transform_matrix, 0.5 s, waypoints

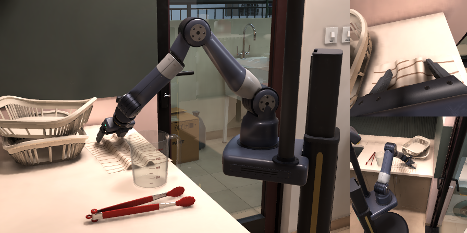R 605 202 17, 61 -38 -70, -53 -85 0, 94. Camera -167 1475 520, 35 -89 -28, -93 -36 -1
matrix: 0.597 -0.526 0.606 0.605 -0.369 -0.850 -0.375 0.202 0.713 0.000 -0.702 0.017; gripper: 0.094

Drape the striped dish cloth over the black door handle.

matrix: 0.593 -0.527 0.609 0.605 -0.373 -0.850 -0.372 0.202 0.714 -0.007 -0.701 0.016; gripper: 0.086
